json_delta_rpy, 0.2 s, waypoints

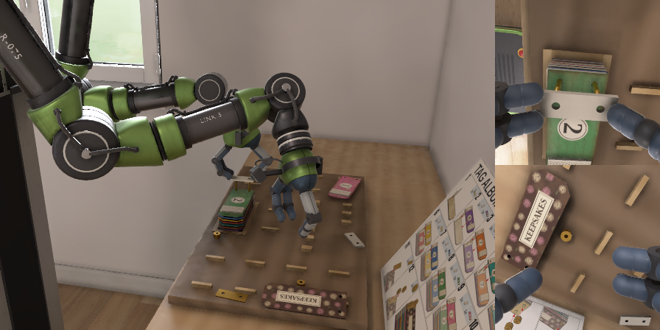R 561 -36 142, 0 0 -100, -55 84 0, 50, tips 0 -35 131, 12 33 132, -12 33 133. L 396 266 97, 2 1 -100, 100 0 2, 45, tips 0 30 129, 12 -32 131, -12 -32 131. Base. Camera 638 -836 583, -19 91 -37, 98 21 1

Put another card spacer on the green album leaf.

{"right": {"position": {"x": 0.3, "y": 0.0, "z": -0.5}, "rotation": {"roll": -0.1, "pitch": -0.1, "yaw": -0.1}, "thumb": {"thumb_x": 0.0, "thumb_y": -0.1, "thumb_z": -0.1}, "index": {"index_x": 0.0, "index_y": -0.3, "index_z": 0.9}, "middle": {"middle_x": 0.0, "middle_y": -0.3, "middle_z": 0.8}}, "left": {"position": {"x": -0.8, "y": 4.4, "z": -6.7}, "rotation": {"roll": 0.0, "pitch": 0.1, "yaw": 0.0}, "grip": 0.24, "thumb": {"thumb_x": 0.0, "thumb_y": -15.0, "thumb_z": -6.1}, "index": {"index_x": 0.0, "index_y": 10.6, "index_z": -3.5}, "middle": {"middle_x": 0.0, "middle_y": 10.5, "middle_z": -3.5}}, "base": {"forward": 0.0, "left": 0.1, "turn_left": 0.0}}
